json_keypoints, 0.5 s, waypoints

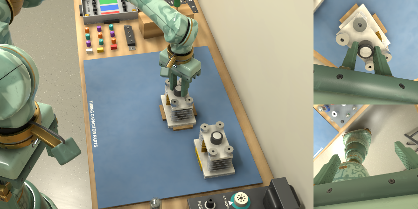R 383 -222 1308, 0 0 -100, 0 -100 0, 110. L 455 362 969, 1 0 -100, -91 41 -1, 30. Base. Camera 663 -513 1864, -20 65 -73, 95 30 0
{"right": {"points": [382.9, -222.2, 1427.9, 382.5, -157.0, 1308.0, 382.6, -287.0, 1307.8]}, "left": {"points": [454.2, 362.3, 1088.6, 432.4, 372.5, 968.4, 478.2, 352.0, 968.8]}, "base": [0.0, 0.0, 0.000]}

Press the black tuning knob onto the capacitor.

{"right": {"points": [385.3, -220.6, 1427.9, 385.0, -155.6, 1307.9, 385.1, -285.6, 1307.9]}, "left": {"points": [455.2, 362.8, 1074.4, 445.0, 366.4, 954.4, 463.9, 357.9, 954.3]}, "base": [-0.1, -0.2, -0.001]}
